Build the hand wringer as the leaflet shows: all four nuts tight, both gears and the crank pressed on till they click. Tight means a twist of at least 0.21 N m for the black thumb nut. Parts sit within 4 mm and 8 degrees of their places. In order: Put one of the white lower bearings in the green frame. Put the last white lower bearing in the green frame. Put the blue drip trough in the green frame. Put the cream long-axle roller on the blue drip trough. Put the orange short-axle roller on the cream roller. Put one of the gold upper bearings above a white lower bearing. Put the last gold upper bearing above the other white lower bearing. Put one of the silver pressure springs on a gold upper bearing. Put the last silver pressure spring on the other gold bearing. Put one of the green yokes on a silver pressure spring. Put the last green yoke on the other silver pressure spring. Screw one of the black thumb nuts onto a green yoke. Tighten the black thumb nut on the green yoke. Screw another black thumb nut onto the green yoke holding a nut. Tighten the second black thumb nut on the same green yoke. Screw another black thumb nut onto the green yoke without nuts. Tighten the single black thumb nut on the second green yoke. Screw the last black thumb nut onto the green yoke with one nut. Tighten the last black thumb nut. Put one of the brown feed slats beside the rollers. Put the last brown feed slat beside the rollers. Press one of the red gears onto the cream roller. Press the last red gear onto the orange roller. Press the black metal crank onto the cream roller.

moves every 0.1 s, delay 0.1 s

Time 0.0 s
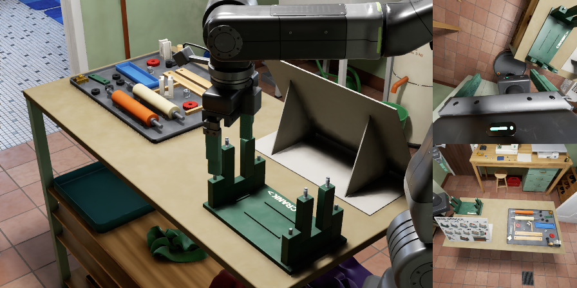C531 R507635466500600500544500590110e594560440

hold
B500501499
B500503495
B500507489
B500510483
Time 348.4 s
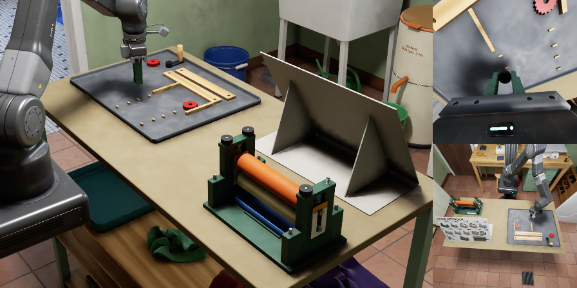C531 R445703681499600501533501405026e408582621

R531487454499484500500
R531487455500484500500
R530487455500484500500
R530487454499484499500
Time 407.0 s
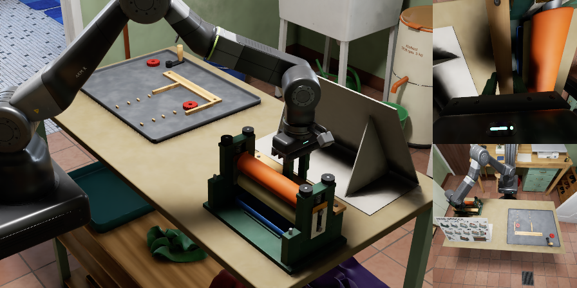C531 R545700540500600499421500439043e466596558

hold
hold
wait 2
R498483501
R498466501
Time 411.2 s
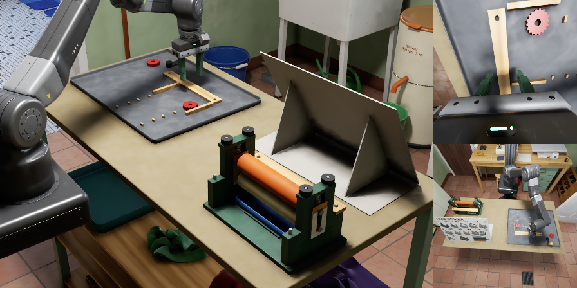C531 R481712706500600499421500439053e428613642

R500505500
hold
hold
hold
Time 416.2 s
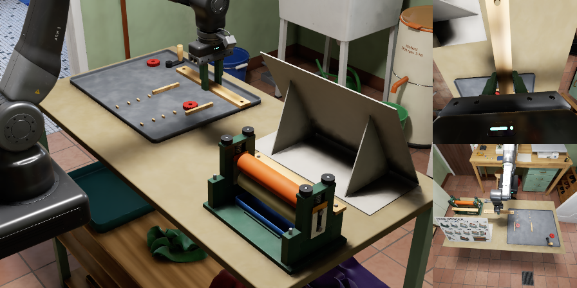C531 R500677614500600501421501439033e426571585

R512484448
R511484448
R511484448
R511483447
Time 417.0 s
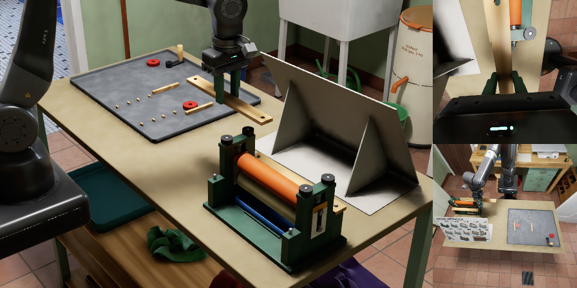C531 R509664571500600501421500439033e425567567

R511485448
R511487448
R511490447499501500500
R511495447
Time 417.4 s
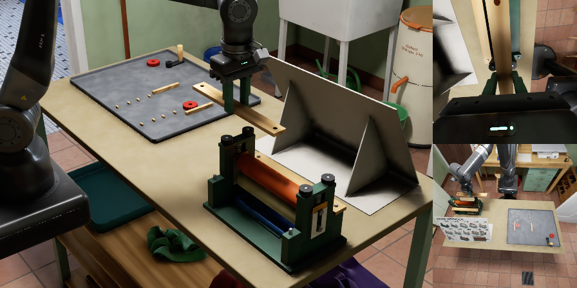C531 R514659548500600501421501439033e428568559

R511503448
R510512451
R508527461
R505541474
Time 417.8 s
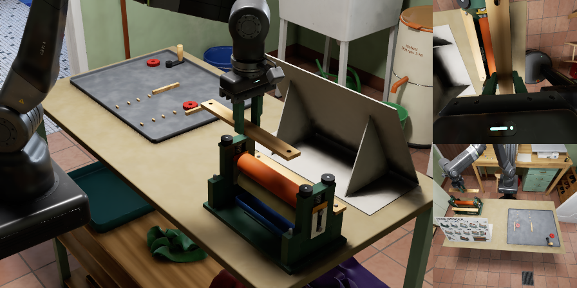C531 R518662525500600500420500440033e437572552

R502550488
R499553497
R498548501
R499539501
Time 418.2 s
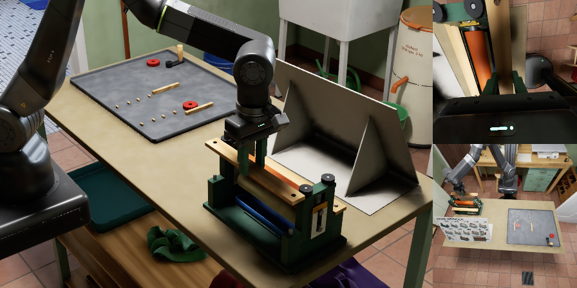C531 R519684520500600500420500440033e446578549

R499526501
R498516501
R498506500
hold
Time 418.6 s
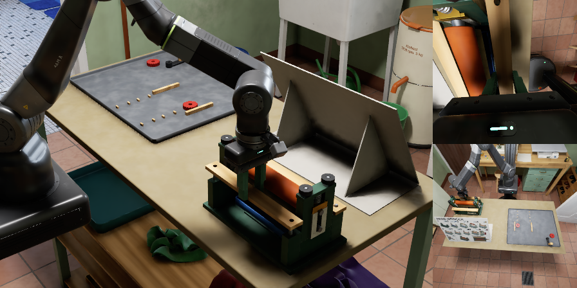C531 R519695520500600500420500440033e450581548

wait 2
R499499501
hold
R498499502
R498499502
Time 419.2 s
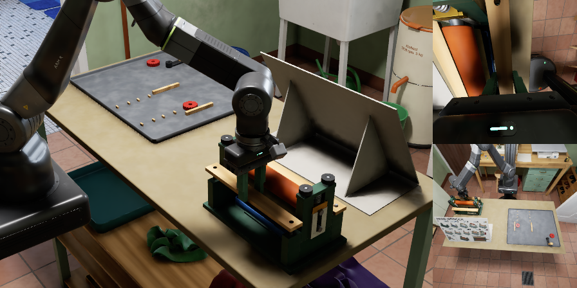C531 R519695520500600500420500440033e450581548

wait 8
R498499500
hold
hold
hold
hold
hold
hold
R499502500
R499505500
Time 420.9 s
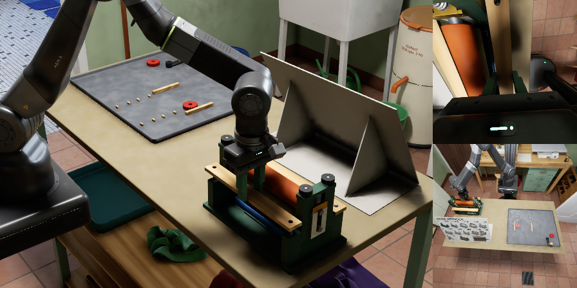C531 R519695521500600500420500440033e450581548

R499507500
R499507501
R499507501
R499506500
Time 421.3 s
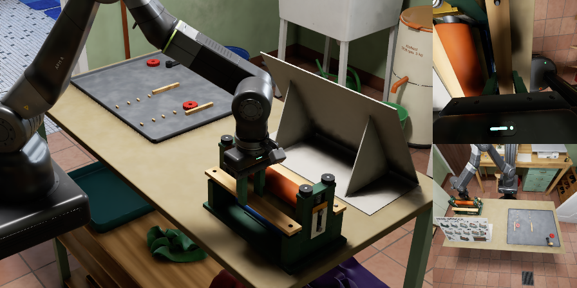C531 R519699521500600500420500440033e451583548

R499504500
R499503500
hold
hold
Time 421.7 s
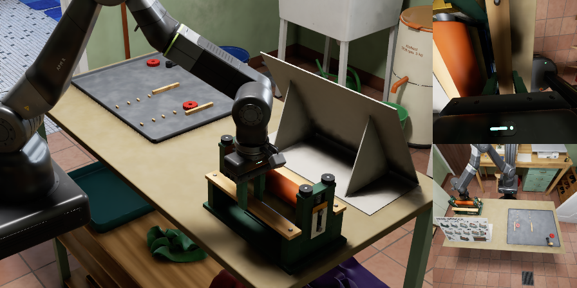C531 R519701521500600500420500440033e452583548

hold
R498499500500500500510
R498499500500500500508
R499499501
hold
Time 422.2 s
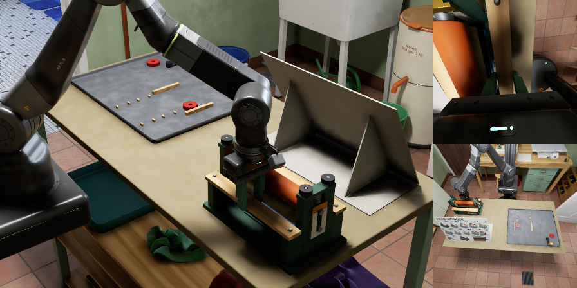C531 R519701521500600500420500440043e452583548

hold
hold
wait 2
R498483500501500500500
R498466500502500501500
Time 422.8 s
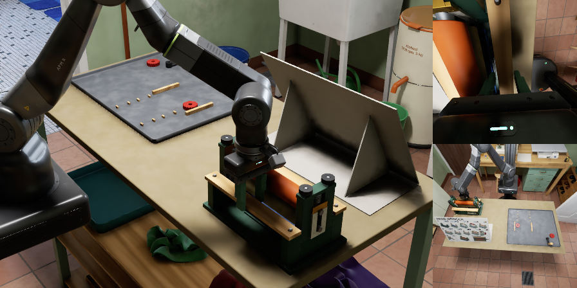C531 R519700521500600500420500440041e451582548

R498454501503501502500
R497450505505502504503
R494450516506502505500
R491457528506502505504
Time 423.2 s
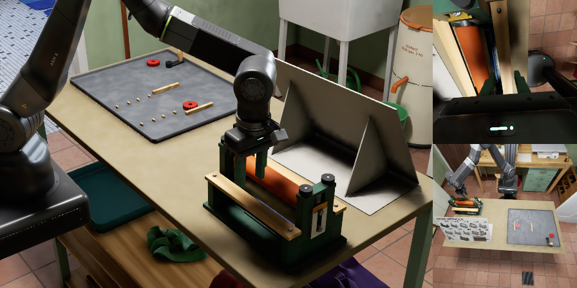C531 R518680522496600506419500441041e443577549

R487472541505502504500
R485486549505502504500
R484497554506502504500
R484504554506502504503
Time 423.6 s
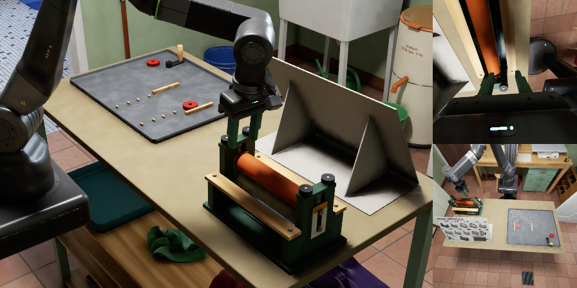C531 R513670541491599514418500443045e437572556

R484509554506502504500
R484512553506502504500
R485514553506502504500
R484515553507502504503
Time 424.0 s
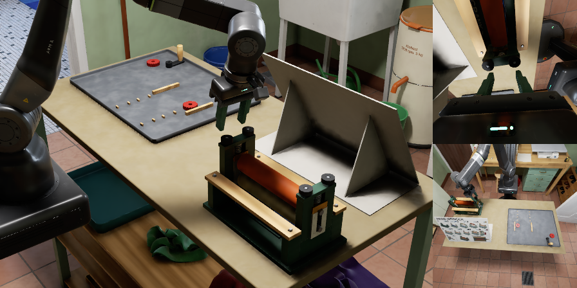C531 R507674564485596523416500446048e436572563

R484515552507502504500
R484515552506502504500
R485515552506502504500
R485515552506502504503
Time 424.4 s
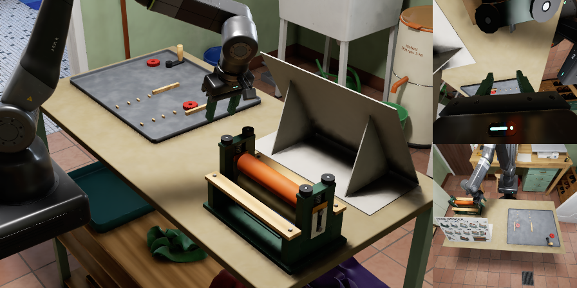C531 R502681587481593532414500448051e437573570

R485514552507502503500
R484514552507502503500
R485515552506502503500
R485515552506502503503
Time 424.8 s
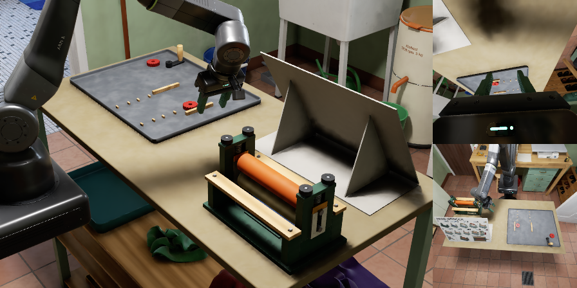C531 R495688613476588541413500451054e439576578

R485514552507503503500
R485514551507503503500
R485515551507502503500
R486515552507502503503
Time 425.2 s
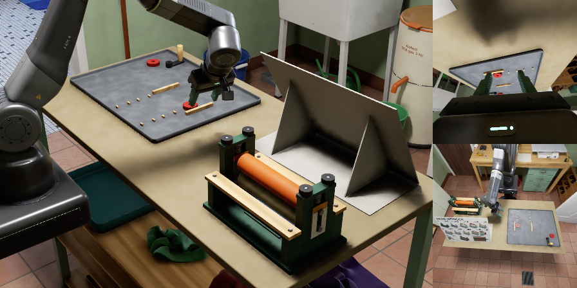C531 R490694633474583549411500454057e441580588

R486515551506502503500
R486515551506502503500
R486517551507502503500
R486518549507502503500
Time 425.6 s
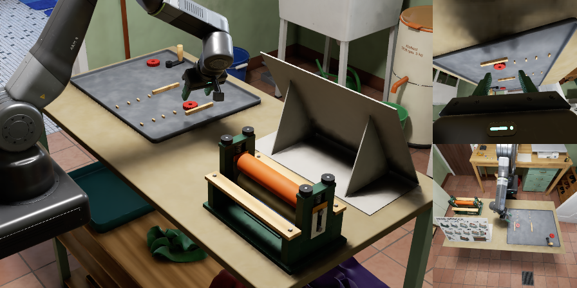C531 R485701656472577557410499456060e444586599

R489518543506502502500
R491517534505502502503
R495515519504501501500
R498511506
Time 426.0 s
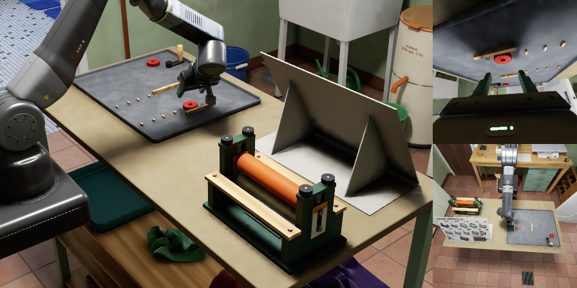C531 R480709673470571563409499458060e447593608

R500506500
hold
hold
hold
